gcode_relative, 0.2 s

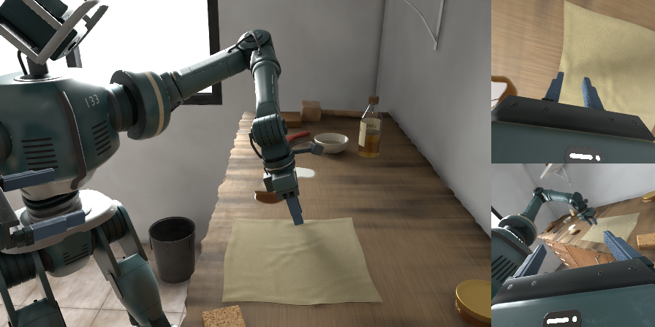R 348 -111 1119, 4 100 -7, 97 -5 -24, 110. L 450 346 934, 23 20 -95, 68 -73 0, 36. Camera 960 -298 1417, -66 63 -40, 70 72 -2

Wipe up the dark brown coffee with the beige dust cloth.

T2 G91 G1 X0.1 Y0.3 Z-4.7
